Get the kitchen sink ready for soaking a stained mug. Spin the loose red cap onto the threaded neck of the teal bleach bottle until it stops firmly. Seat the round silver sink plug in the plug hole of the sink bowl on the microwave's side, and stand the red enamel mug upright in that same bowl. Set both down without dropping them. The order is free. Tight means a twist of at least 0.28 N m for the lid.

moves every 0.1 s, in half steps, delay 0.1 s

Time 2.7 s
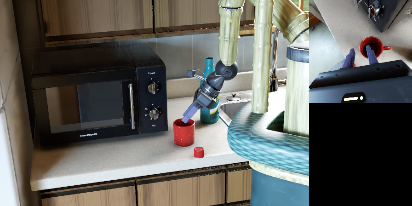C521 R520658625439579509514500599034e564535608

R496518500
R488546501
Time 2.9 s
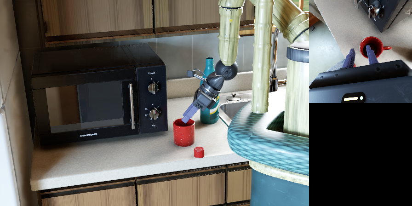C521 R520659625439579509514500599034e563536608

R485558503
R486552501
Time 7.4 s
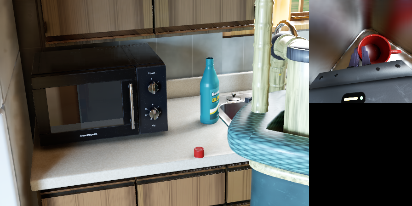C521 R584714703447580529547500588009e607601645

hold
hold
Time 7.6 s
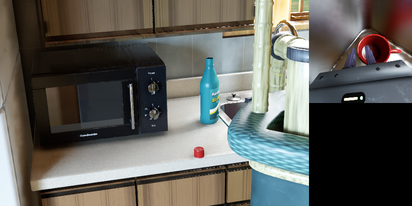C521 R584714703447580529547500588028e607601645

R501492498
R511452497
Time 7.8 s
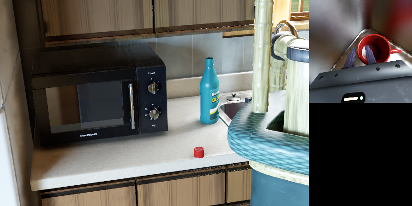C521 R584714703447580529547500588028e607600645

R520412497499506502500
R517398507497532505500e499390497
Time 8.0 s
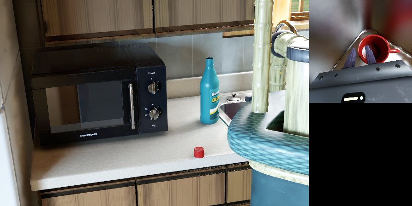C521 R585707703447579529548500588028e609590646

R509404521495560509500e488392489
R504410539495572509500e479404484
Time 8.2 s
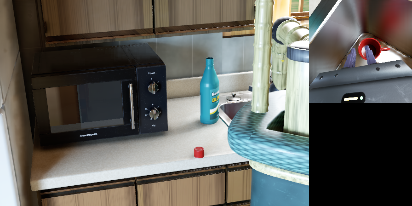C521 R587696704450578537562502579028e607578645

R506414553496566507510
R505422566502528505500e492454489
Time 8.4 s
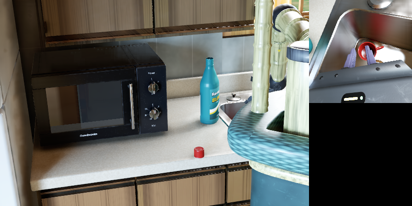C521 R588686709460578548581505559028e605570643

R501432575508488502519e496488495
R500438584510468498500e504516505
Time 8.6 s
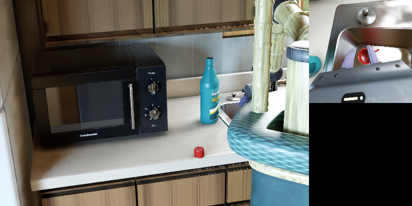C521 R588677717461576552584506555047e605568642

R498444585511462497500e509536509
R500460572508470498500e512548511
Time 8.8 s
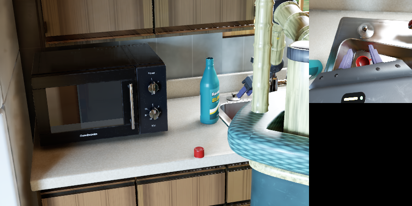C521 R588671726455575548575503566048e606572643

R495482552505484498500
R496500529503494499500
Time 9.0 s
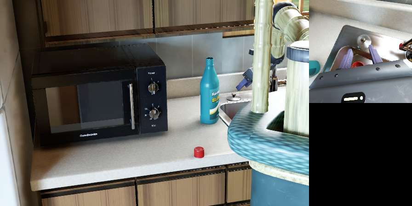C521 R588667733451574545569501573048e606578644

R494510508502498501503
R496510498
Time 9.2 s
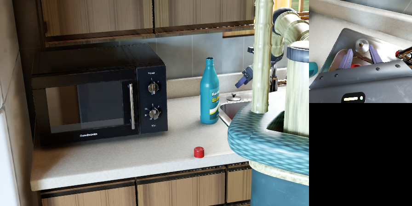C521 R587667736450574545567500574048e607580645

R498504499
hold
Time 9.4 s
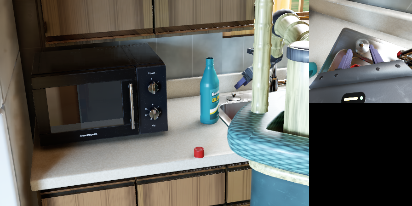C521 R587668735450574545567500574051e607580645

hold
hold
hold
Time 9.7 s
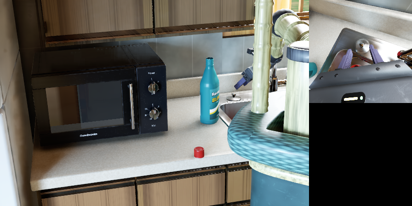C521 R587668735450574545567500574051e607580645

R491520509500500500494
R482538517500500500490
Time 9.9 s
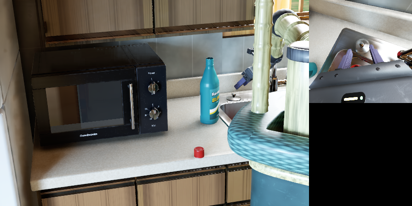C521 R586669736450574545567500574045e606582645

R478546520
R481540519
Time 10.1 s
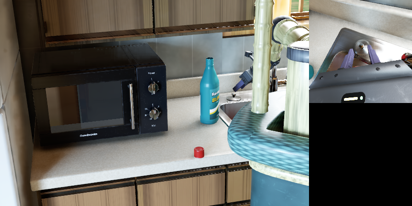C521 R583674738450574545567500574041e606590645

R487532516
R489526512502502501497
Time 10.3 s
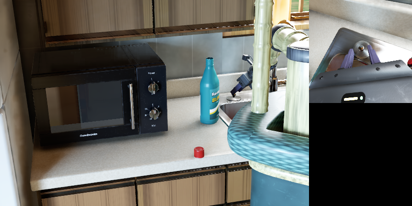C521 R582678740450574545567500574041e606596645

R491518509
R493510505500500500500
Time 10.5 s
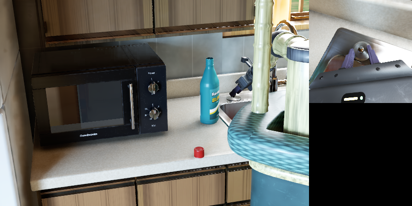C521 R581680741450574546568500574038e606600645

hold
R500504500
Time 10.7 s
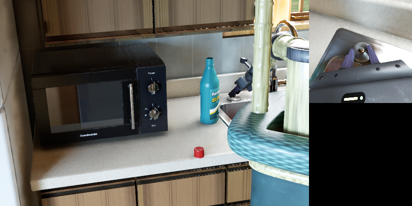C521 R580681741450574545567500574038e606601645

hold
R502502501500500500462
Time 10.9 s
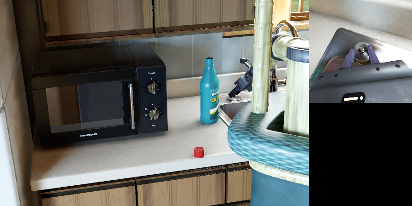C521 R580681741450574545567500574038e606601645

hold
hold
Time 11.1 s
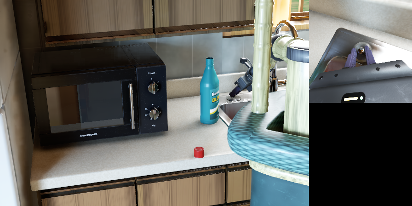C521 R580680742450574545567500574020e606602645

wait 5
R500504500
hold
hold
R508496481
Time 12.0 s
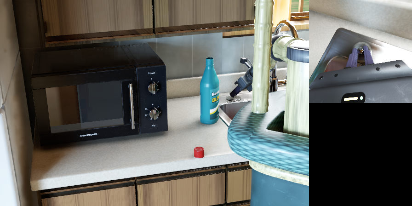C521 R580681742450574545567500574019e606602645

R514488462
R518482450
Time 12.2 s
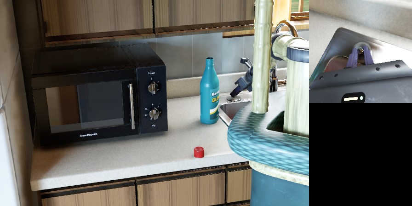C521 R582680739450574546568500574019e606593645

R522484446e506418497
R527488442e512426495
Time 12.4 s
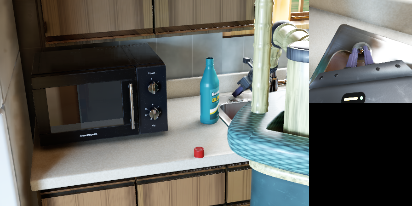C521 R584678733450574546568500574019e607584645

R533496438e523436494
R547506430e533444493
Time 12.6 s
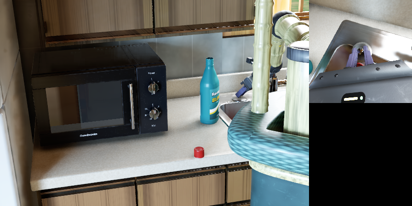C521 R587676727450574546568500574019e609576644

R561516419
R570530415498500499500
